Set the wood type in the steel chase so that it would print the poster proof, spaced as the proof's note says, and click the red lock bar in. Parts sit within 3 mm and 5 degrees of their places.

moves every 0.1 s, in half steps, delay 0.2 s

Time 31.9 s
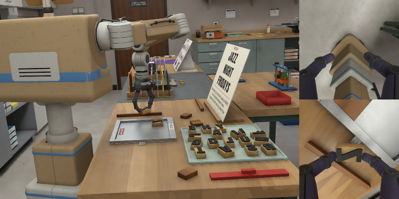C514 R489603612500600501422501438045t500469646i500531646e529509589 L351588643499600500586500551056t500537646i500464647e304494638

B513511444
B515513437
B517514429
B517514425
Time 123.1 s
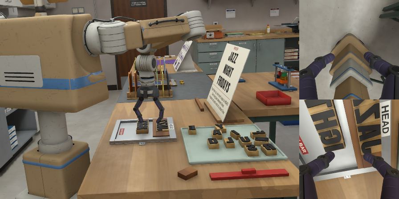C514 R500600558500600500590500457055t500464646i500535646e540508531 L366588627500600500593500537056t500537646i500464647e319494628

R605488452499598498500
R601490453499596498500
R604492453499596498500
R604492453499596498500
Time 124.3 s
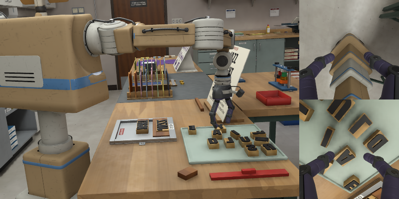C514 R566598529499600500417499445055t500464646i500535646e542513485 L367588627499600501593500537056t500537646i500464647e320494628

R597504461498588497500e514492563
R586504466498578497500e514498580
R567502474498560497500
R546500483499542496500
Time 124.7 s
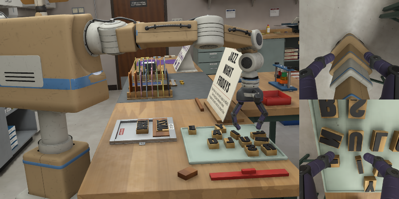C514 R589600519498600500401498517055t500464646i500535646e544513498 L367588627499600501593500537056t500537646i500464647e319494628

R524498493499520496500
hold
R498496501499500498500
R496496501
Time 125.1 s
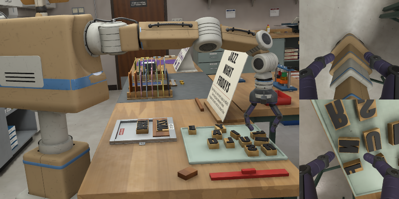C514 R596600517499600500407499536055t500464646i500535646e545515507 L367588627499600501593500537056t500537646i500464647e319494628

hold
hold
hold
hold
R494496499
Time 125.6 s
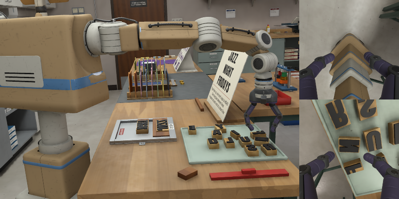C514 R596600517500600500407500536055t500464646i500535646e545515507 L367588627499600501593500537056t500537646i500464647e319494628

R493494500
R493494500
hold
hold
R497518492
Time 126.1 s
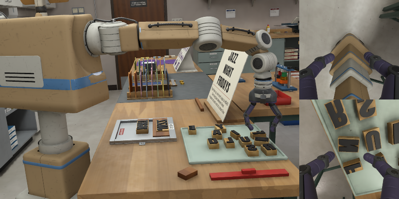C514 R596600518500600500407500536055t500464646i500535646e545514506 L367588627499600501593500537056t500537646i500464647e319494628

R497538488
R496542491
R498532497
R497520499
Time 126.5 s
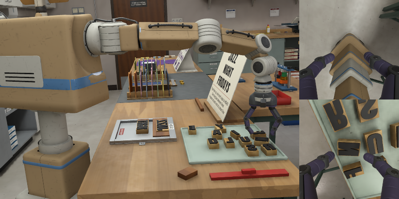C514 R595606516500600499407500536055t500464646i500535646e545518507 L367588627499600500593500537056t500537646i500464647e319494628

hold
R497498499
hold
hold
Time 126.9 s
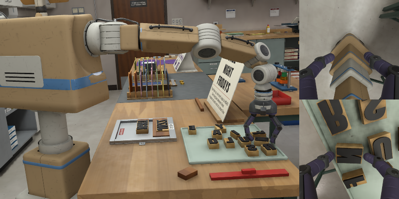C514 R596610516500600500407500536055t500464646i500535646e544520508 L367588627499600500593500537056t500537646i500464647e319494628

R496496498
Rt500505500i500496500
hold
hold
Rt500501500i500496500
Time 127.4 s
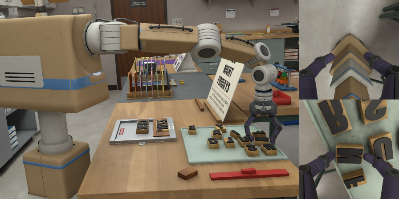C514 R596610516500600500407500536051t500466646i500534646e544520508 L367588627499600501593500537056t500537646i500464647e319494628

Rt500503500i500495500
Rt500508498i500489498
R496492498t500512497i500484496
R494472499
R492452503t500512497i500483496
R475452517500496500500t500511498
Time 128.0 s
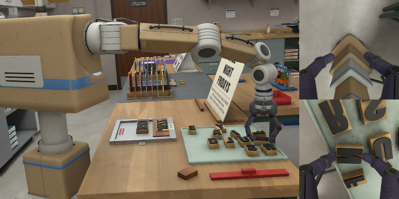C514 R596609516500600500407500536046t500469645i500532646e544520507 L367588627499600500593500537056t500537646i500464647e319494628

R455464533500492500500
R434476555500486500500
R414482573500482500500
R401486585501480502500
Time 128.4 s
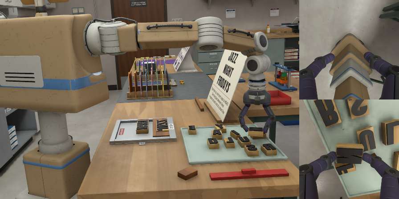C514 R587601523501600500405501530045t500469646i500531646e544513497 L367588626499600501593500537056t500537646i500464647e319494628

R397490590501480502500
R392492593501480502500
R391492592499480503500e507490549
R396494588499480503500e505486564
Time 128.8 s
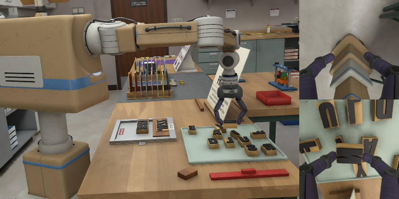C514 R566599542502600500401502516045t500469646i500531646e544513497 L367588627499600500593500537056t500537646i500464647e319494628

R394496592501478504500e502480581
R392498591501478504500e496480593
R394498590499480503500
R394500590501480502500e480486608
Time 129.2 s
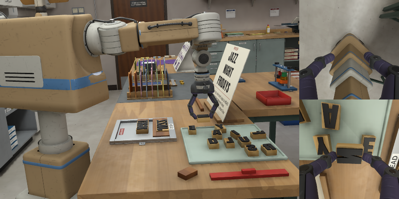C514 R547598559501600500400501502045t500469646i500531646e545510507 L367588627499600501593500537056t500537646i500464647e320494628

R394502590501478502500e470486612
R394502590501478502500e458492616
R396504588501480502500
R398504589501480502500
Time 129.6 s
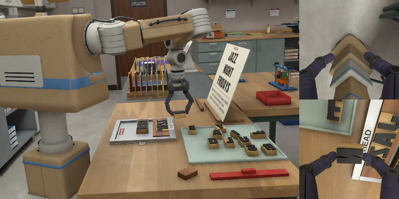C514 R521599581501600500401501485045t500469646i500531646e538506536 L367588627499600501593500537056t500537646i500464647e320494628

R397508587501480502500
R406508582501480502500
R416508572500482500500
R439504552502488499500
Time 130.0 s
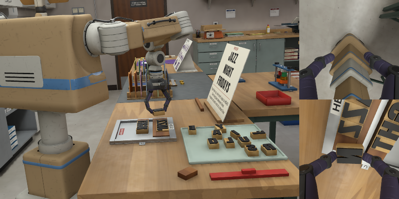C514 R500601599500600499405500470045t500469646i500531646e523508558 L366588627499600501593500537056t500537646i500464647e319494628

R458502534503492501500
R481500515
hold
R501498497
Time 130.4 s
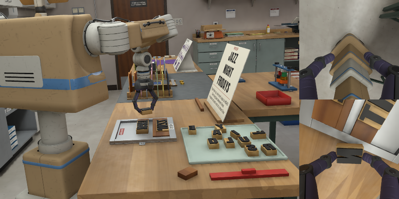C514 R490602608500600500407500464045t500469646i500531646e513510566 L366588627500600500593500537056t500537646i500464647e319494628

hold
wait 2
R502498496
R505498497
R505498497
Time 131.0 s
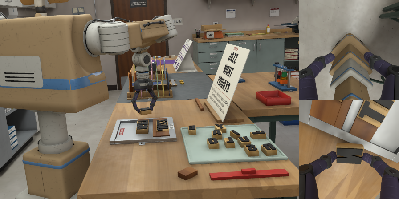C514 R489602608500600500407500464045t500469646i500531646e513510566 L366588627500600500593500537056t500537646i500464647e319494628

hold
hold
hold
B498501496
B492504484
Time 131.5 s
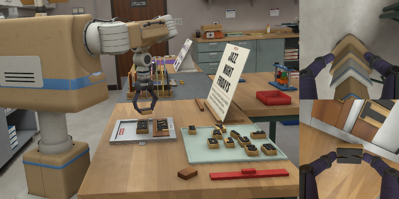C514 R490603608500600500407500464045t500469646i500531646e514510565 L366588627500600500593500537056t500537646i500464647e319494628

B484509467
R498496494 B476513452
B471516442
B467519433
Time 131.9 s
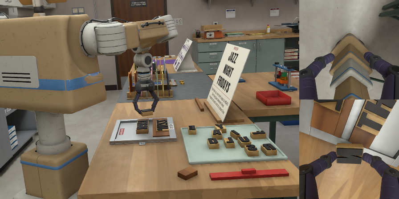C514 R491603601500600500405500469045t500469646i500531646e513510557 L369588626499600500595500532056t500537646i500464647e321494630

B467519433
B469518436
B472516444
B478512456
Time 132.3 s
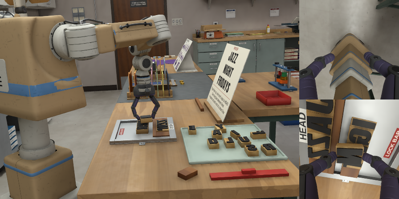C514 R490602575500600500401500487045t500469646i500531646e503510528 L374588622500600501599500514056t500537646i500464647e329494635

B486507472
hold
hold
R502500499 B500500500
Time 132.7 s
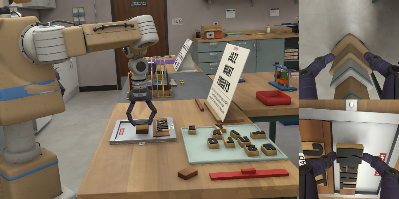C514 R487602556500600500400500501045t500469646i500531646e493510508 L379588619500600501600500500056t500537646i500464647e336494638

R498512497
R494524495
R496530498
R499528503
